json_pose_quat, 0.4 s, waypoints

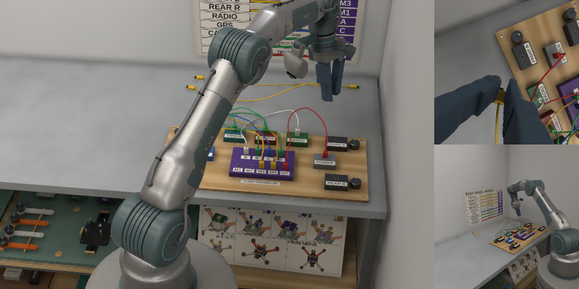R 431 -545 899, -26 -6 -96, -46 89 7, 10. Base. Camera -897 60 1964, 74 -16 -65, -24 -97 -3
{"arm": {"position": [0.431, -0.545, 0.899], "rotation": [0.137, 0.240, -0.961, -0.002], "gripper": 0.010}, "base": [0.000, 0.000, 0.000]}

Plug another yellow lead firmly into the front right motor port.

{"arm": {"position": [0.380, -0.541, 0.906], "rotation": [-0.026, 0.090, -0.995, -0.035], "gripper": 0.000}}
